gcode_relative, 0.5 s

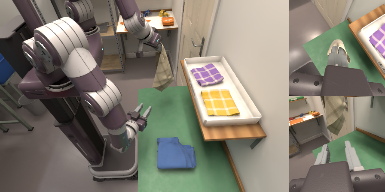R 341 -136 1033, 46 88 -13, 88 -47 1, 36. L 423 63 1243, 43 46 -78, 74 -67 1, 2. Base. Camera 371 -630 1653, -4 68 -73, 100 -2 -7

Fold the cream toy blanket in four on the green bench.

T2 G91 G1 X-0.5 Y0.3 Z0.2 A0.0 B0.0 C0.0 S0.0
